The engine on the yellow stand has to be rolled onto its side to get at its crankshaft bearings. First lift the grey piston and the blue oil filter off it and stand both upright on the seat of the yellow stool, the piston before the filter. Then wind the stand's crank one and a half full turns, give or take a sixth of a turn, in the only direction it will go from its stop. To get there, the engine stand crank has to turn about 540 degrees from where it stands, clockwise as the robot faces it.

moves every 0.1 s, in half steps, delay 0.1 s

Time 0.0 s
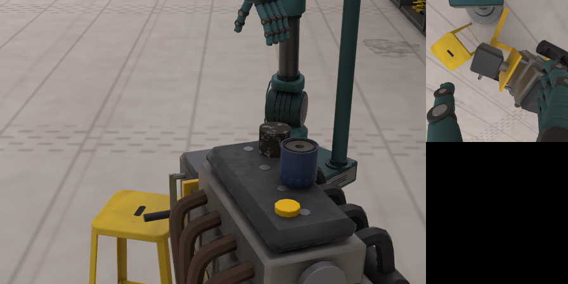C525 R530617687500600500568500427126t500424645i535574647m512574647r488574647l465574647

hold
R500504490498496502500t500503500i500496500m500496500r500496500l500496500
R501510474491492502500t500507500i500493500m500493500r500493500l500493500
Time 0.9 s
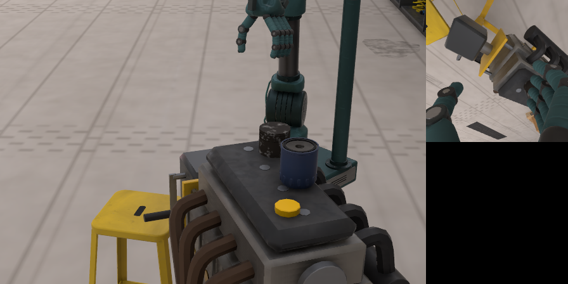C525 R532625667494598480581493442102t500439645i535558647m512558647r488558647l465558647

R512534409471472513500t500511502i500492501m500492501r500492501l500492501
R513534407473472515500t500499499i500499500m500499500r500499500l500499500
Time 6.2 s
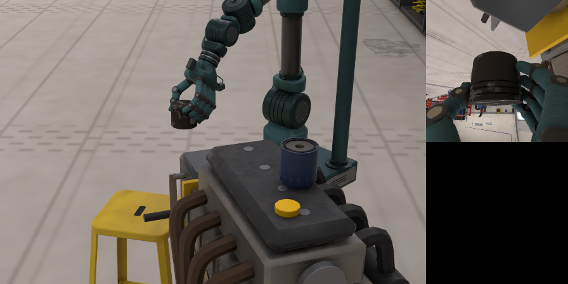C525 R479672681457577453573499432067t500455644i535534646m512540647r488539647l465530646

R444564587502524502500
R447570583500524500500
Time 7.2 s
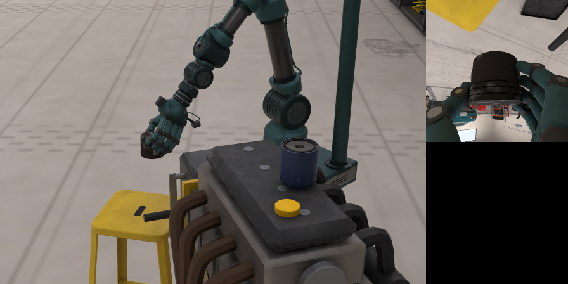C525 R452714716443576471545500411067t500455644i535534646m512540647r488539647l465530646

R468610538500512500500
R474612538500510500500
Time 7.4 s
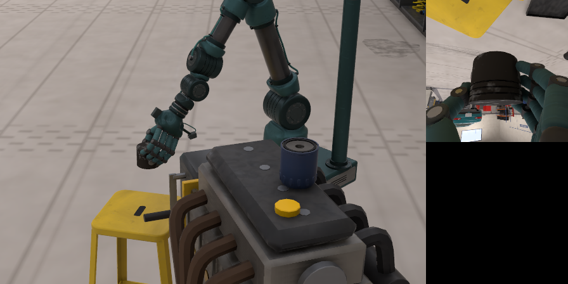C525 R449725720441576473541500409067t500455644i535534646m512540647r488539647l465530646

R480614537502510500500
R487614532502508500500
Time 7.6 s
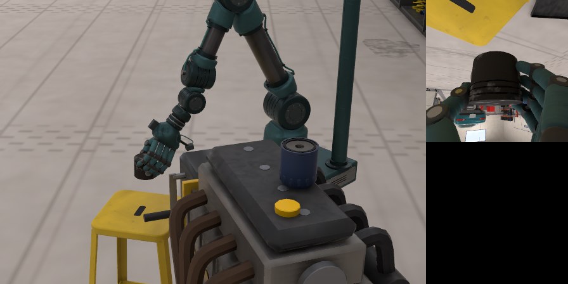C525 R446736723440576475538500407067t500455644i535534646m512540647r488539647l465530646

R494612529500508500500
R498596522
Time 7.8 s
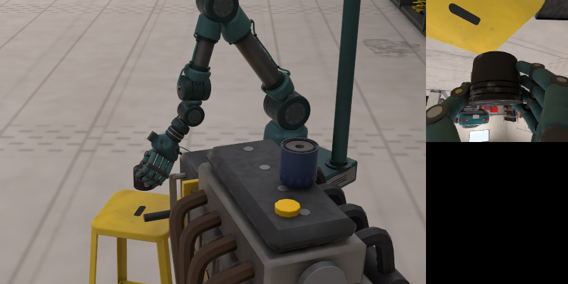C525 R445748727440577477535500406067t500455644i535534646m512540647r488539647l465530646

R501576515
R503542507
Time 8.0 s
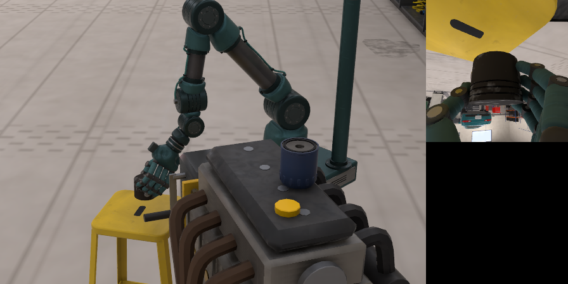C525 R444757729439576478534500406067t500455644i535534646m512540647r488539647l465530646

hold
hold
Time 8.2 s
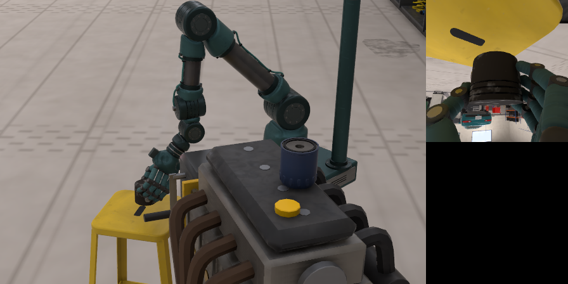C525 R445761729439576478534500406067t500455644i535534646m512540647r488539647l465530646

hold
hold
R491518496
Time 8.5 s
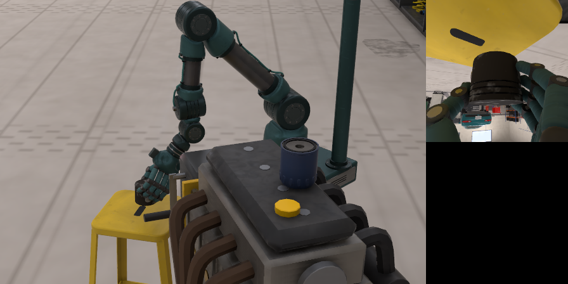C525 R445761729439576478534500406067t500455644i535534646m512540647r488539647l465530646

R484542491
R478568487
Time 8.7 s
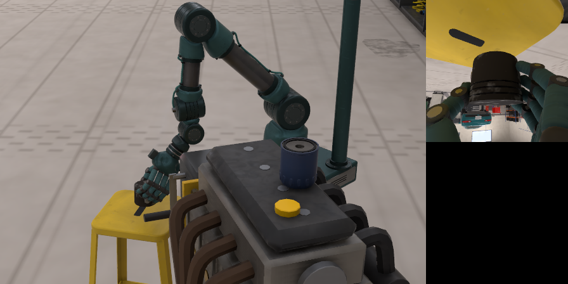C525 R444763729439576478534500406067t500455644i535534646m512540647r488539647l465530646

R480576488
R485568493
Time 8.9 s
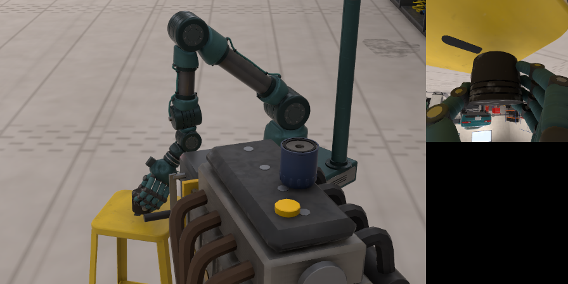C525 R441770727439576478534500406067t500455644i535534646m512540647r488539647l465530646

R495548497t500511499i500498500m500492499r500493499
R498522500t500504500i500499500m500497500r500498500
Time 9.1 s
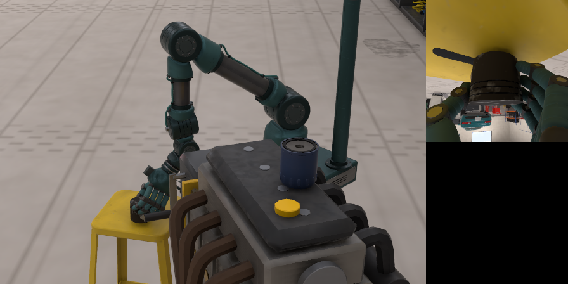C525 R440777727439576478534500406067t500455644i535534646m512540647r488539647l465530646

Rt500499500i500501500m500501500r500501500l500501500
hold
